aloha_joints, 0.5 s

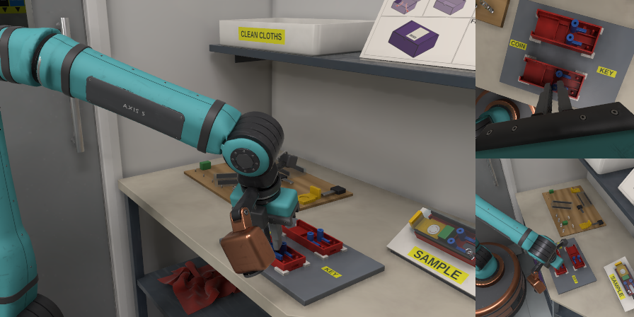R joints 48 -7 118 22 66 95, 466 -334 53, 30 16 -94, 48 -88 0, 12. Camera -48 -973 482, 54 78 -31, 82 -57 -2
[0.833, -0.127, 2.058, 0.378, 1.147, 1.665, 0.11]

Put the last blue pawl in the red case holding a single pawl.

[0.832, -0.126, 2.058, 0.375, 1.147, 1.666, 0.07]
